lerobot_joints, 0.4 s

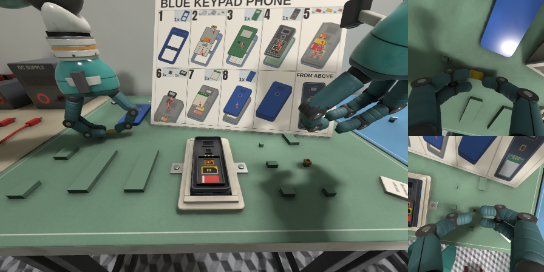R joints 85 57 -71 127 -112 80 -30, 422 -93 78, 31 12 -94, 49 -87 5, 12, tips 0 -15 129, 12 14 131, -12 14 131. L joints 59 78 -56 118 -99 82 -1, 392 298 12, 0 0 -100, 58 -82 0, 17, tips 0 18 129, 12 -18 131, -12 -14 129. Torso joints 470. Base. Head 17 34. Camera 192 25 188, 79 24 -56, 29 -96 0
{"right_j1.pos": 85.1, "right_j2.pos": 56.8, "right_j3.pos": -71.3, "right_j4.pos": 126.6, "right_j5.pos": -112.3, "right_j6.pos": 79.6, "right_j7.pos": -30.0, "right_grip.pos": 9, "right_thumb_x.pos": 0.0, "right_thumb_y.pos": -15.1, "right_thumb_z.pos": 129.3, "right_index_x.pos": 11.5, "right_index_y.pos": 14.1, "right_index_z.pos": 130.7, "right_middle_x.pos": -11.5, "right_middle_y.pos": 13.6, "right_middle_z.pos": 130.5, "left_j1.pos": 59.1, "left_j2.pos": 77.7, "left_j3.pos": -56.0, "left_j4.pos": 118.2, "left_j5.pos": -98.8, "left_j6.pos": 81.8, "left_j7.pos": -0.8, "left_grip.pos": 13, "left_thumb_x.pos": 0.0, "left_thumb_y.pos": 18.1, "left_thumb_z.pos": 128.9, "left_index_x.pos": 11.5, "left_index_y.pos": -18.0, "left_index_z.pos": 131.1, "left_middle_x.pos": -11.5, "left_middle_y.pos": -13.8, "left_middle_z.pos": 129.4, "t1.pos": 469.7, "forward.pos": 0.0, "left.pos": 0.0, "turn_left.pos": 0.0, "pan.pos": 16.7, "tilt.pos": 34.3}

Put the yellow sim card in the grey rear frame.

{"right_j1.pos": 85.1, "right_j2.pos": 56.8, "right_j3.pos": -71.3, "right_j4.pos": 126.6, "right_j5.pos": -112.3, "right_j6.pos": 79.6, "right_j7.pos": -30.1, "right_grip.pos": 9, "right_thumb_x.pos": 0.0, "right_thumb_y.pos": -15.1, "right_thumb_z.pos": 129.6, "right_index_x.pos": 11.5, "right_index_y.pos": 14.0, "right_index_z.pos": 131.0, "right_middle_x.pos": -11.5, "right_middle_y.pos": 13.9, "right_middle_z.pos": 130.7, "left_j1.pos": 63.5, "left_j2.pos": 76.6, "left_j3.pos": -53.9, "left_j4.pos": 127.7, "left_j5.pos": -100.6, "left_j6.pos": 85.8, "left_j7.pos": 9.2, "left_grip.pos": 2, "left_thumb_x.pos": 0.0, "left_thumb_y.pos": 16.5, "left_thumb_z.pos": 127.8, "left_index_x.pos": 11.5, "left_index_y.pos": -12.8, "left_index_z.pos": 128.9, "left_middle_x.pos": -11.5, "left_middle_y.pos": -13.3, "left_middle_z.pos": 129.4, "t1.pos": 469.8, "forward.pos": 0.0, "left.pos": -0.1, "turn_left.pos": 0.0, "pan.pos": 16.6, "tilt.pos": 34.3}
